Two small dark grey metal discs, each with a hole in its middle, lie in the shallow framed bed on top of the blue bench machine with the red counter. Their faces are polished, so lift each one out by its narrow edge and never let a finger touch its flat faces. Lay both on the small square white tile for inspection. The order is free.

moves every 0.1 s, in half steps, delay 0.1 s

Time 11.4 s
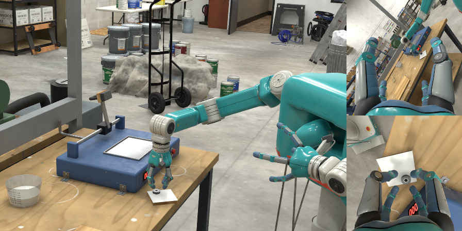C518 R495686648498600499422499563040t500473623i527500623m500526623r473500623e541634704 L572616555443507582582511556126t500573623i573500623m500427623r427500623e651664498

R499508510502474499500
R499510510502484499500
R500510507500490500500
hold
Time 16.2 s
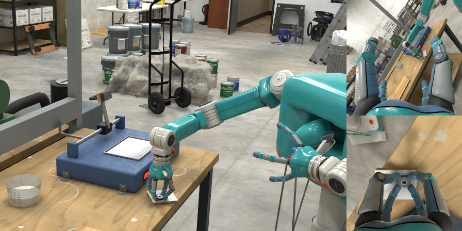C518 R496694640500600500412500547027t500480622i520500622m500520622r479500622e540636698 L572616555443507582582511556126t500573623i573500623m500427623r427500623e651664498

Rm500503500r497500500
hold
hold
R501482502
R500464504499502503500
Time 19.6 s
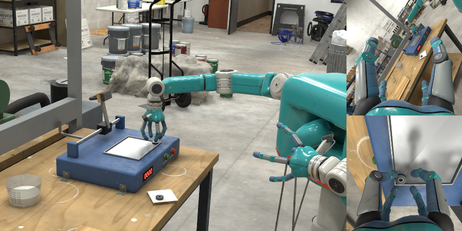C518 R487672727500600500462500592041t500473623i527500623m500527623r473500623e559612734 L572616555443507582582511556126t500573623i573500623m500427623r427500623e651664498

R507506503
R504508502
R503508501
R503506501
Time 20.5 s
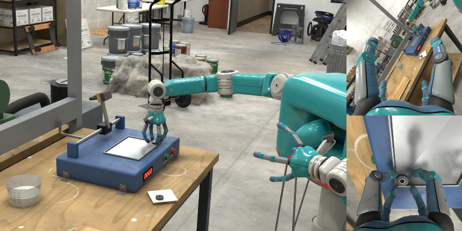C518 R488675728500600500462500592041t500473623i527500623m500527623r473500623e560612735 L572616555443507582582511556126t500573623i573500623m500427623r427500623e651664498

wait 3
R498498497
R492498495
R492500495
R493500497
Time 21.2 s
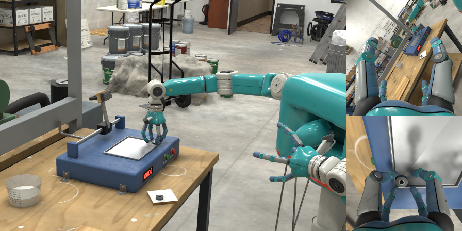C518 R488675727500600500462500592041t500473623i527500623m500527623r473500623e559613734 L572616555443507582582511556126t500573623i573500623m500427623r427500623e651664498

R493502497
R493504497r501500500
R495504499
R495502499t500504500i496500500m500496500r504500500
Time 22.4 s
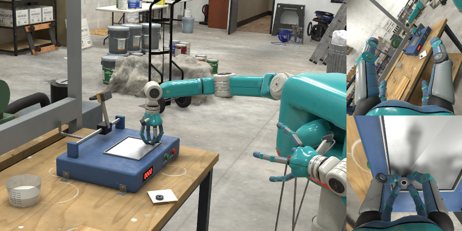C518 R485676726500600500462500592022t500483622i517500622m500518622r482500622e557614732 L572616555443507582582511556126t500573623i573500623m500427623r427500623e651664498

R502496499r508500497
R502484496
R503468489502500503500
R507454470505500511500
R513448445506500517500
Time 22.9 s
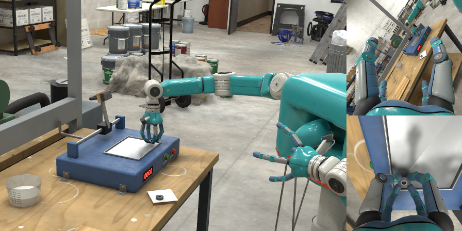C518 R485673725499600501462499592022t500483622i517500622m500518622r482500622e558613733 L572616555443507582582511556126t500573623i573500623m500427623r427500623e651664498

R520454425508502525500
R522466409510500532500
R526478400507500535500e519490512
R526486396502500534500
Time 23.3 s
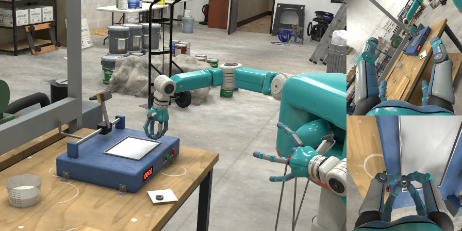C518 R489665710481598507464486592022t500483622i517500622m500518622r482500622e563605738 L572616555443507582582511556126t500573623i573500623m500427623r427500623e651664498

R525494394497498525500
R524502392492498514500
R523510395489498502500
R522516398489498490500
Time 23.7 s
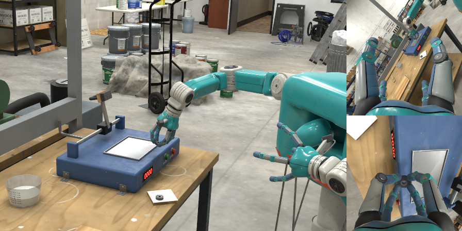C518 R494663687463593506466480592022t500483622i517500622m500518622r482500622e563610737 L572616555443507582582511556126t500573623i573500623m500427623r427500623e651664498

R521526399489500478500
R520536401491500470500i494500498m499491497
R519546411495498465500
R516556422498500466500
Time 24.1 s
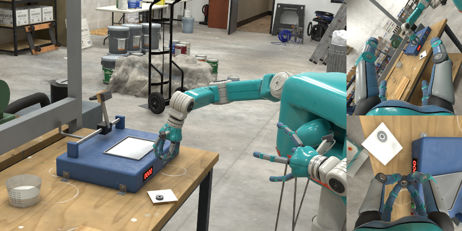C518 R499669665476597499464492593022t500483622i517500622m500518622r482500622e552622725 L572616555443507582582511556126t500573623i573500623m500427623r427500623e651664498

R512562443500500472500m499491496
R509560464502500480500e484542451
R504548484502500487500
R501532495m499491496
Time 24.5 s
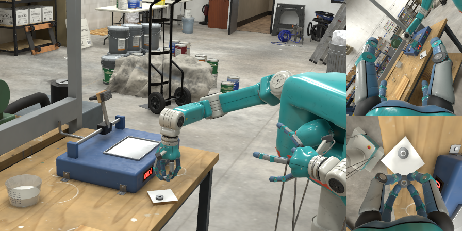C518 R502683652497600499463499593022t500483622i517500622m500518623r482500622e545632711 L572616555443507582582511556126t500573623i573500623m500427623r427500623e651664498

R502514499499500498500m499491496
Ri494499497m499491496
R501498502500500500500i494499497m499491496
Rm499491496
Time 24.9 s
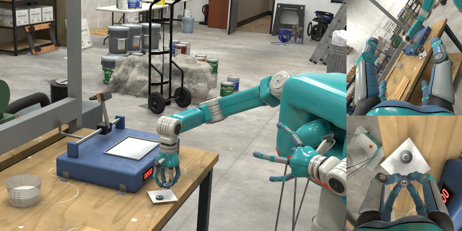C518 R502688651500600499463501593022t500483622i517500622m500518623r482500622e545635709 L572616555443507582582511556126t500573623i573500623m500427623r427500623e651664498

Ri494499498m499491496r509499496
Ri494499498m499491496r509499496
R500504500i494499498m499491496r509499496
R500516500i494499497m498491496r508499496
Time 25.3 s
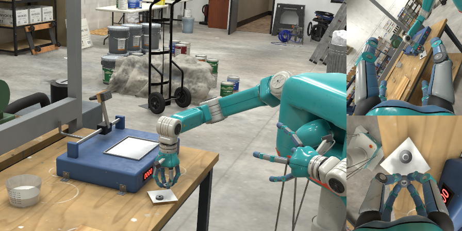C518 R502688651500600500463500593022t500483622i517500622m500518623r482500622e545635709 L572616555443507582582511556126t500573623i573500623m500427623r427500623e651664498

R500524500503500501500i494499497m498491496r508499496
R500522500i494499497m498491496r508499496
R500516500i494499498m498491496r508499497
R500508500i494499498m498491496r508499497
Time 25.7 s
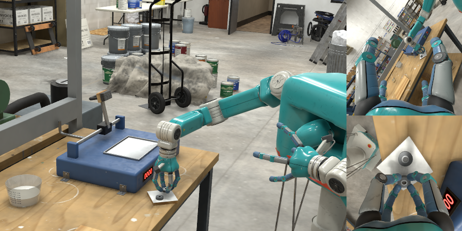C518 R501692651500600501463499593021t500483622i517500622m500518623r482500622e545636708 L572616555443507582582511556126t500573623i573500623m500427623r427500623e651664498

R500502500t500503499i497500499m499495498r504500498
Rt500501500i500500499m500499500r500500499
Rt500499500i501500500m500501500r499500500
Rt500497500i503500500m500503500r498500500
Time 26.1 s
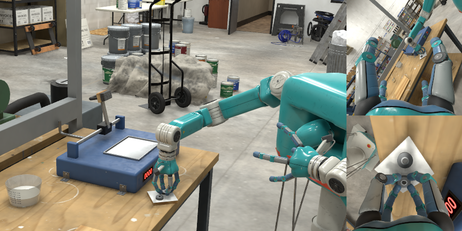C518 R501694651500600501463499593023t500482623i518500623m500518623r481500622e545637708 L572616555443507582582511556126t500573623i573500623m500427623r427500623e651664498

Rt500496500i504500500m500504500r497500500
Rt500496500i504500500r496500500
Rt500497500i504500500m500504500r497500500
Rt500498500r498500501
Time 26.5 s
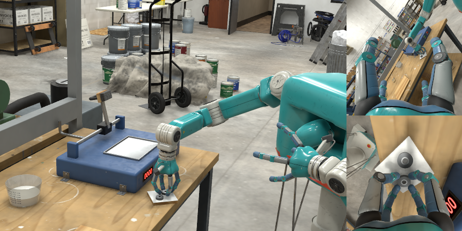C518 R501694651500600501463499593031t500478623i522500623m500522623r477500622e545637708 L572616555443507582582511556126t500573623i573500623m500427623r427500623e651664498

Rt500498500
Rr499500501
hold
Ri501500501
R503498501
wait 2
R502484499
R504468500499500503500
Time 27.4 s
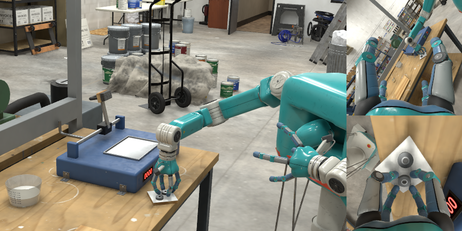C518 R502694651500600501463499593036t500475623i525500623m500525623r475500623e546637708 L572616555443507582582511556126t500573623i573500623m500427623r427500623e651664498

R511450503496500509500
R522438505496500516500t500496500i504500500m500504500r496500500
R535432507497500525500t500487500i512500500m500513500r487500500e524480547
R543434509495500531500t500480500i520500500m500520500r479500500e531482551
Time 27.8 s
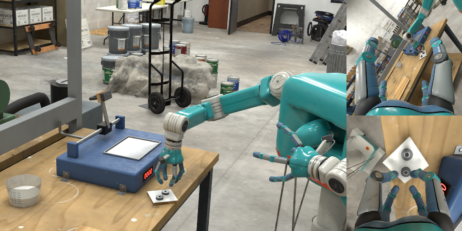C518 R504682651490599498463498593040t500473623i527500624m500527623r474500623e546633713 L572616555443507582582511556126t500573623i573500623m500427623r427500623e651664498

R547438509494500532500t500478500i523500500m500523500r477500500
R552444508493500530500
R550452509495500526500r491500499
R546460510496500521500i504500499
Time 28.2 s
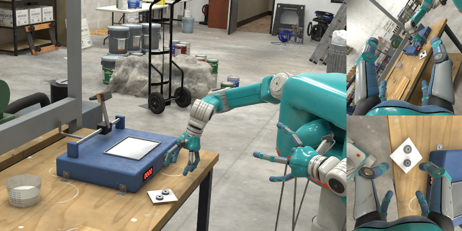C518 R515670653467594494464493593086t500450623i549500624m500549623r451500624e553628724 L572616555443507582582511556126t500573623i573500623m500427623r427500623e651665498

R535468507497500514500
R524478504500500507500
R513488502
R504494500500500500500
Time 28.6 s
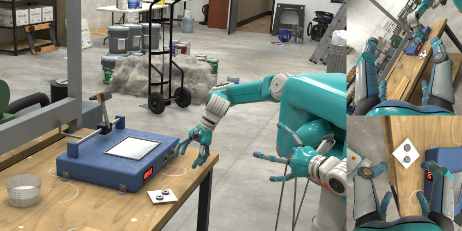C518 R521664655458591493465491593089t500448623i552500623m500551623r448500623e557625729 L572616555443507582582511556126t500573623i573500623m500427623r427500623e651664498

hold
hold
hold
hold
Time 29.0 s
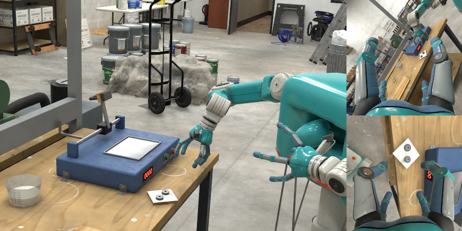C518 R521664654458591492465492593089t500448623i552500623m500551623r448500623e557624729 L572616555443507582582511556126t500573623i573500623m500427623r427500623e651664498

hold
hold
hold
hold
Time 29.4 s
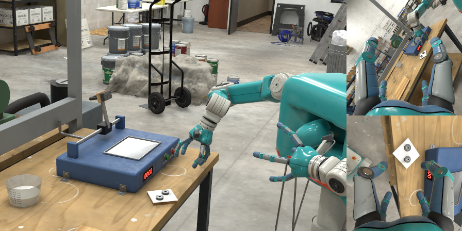C518 R521664654459591493465492593089t500448623i552500623m500551623r448500623e557624729 L572616555443507582582511556126t500573623i573500623m500427623r427500623e651664498

done
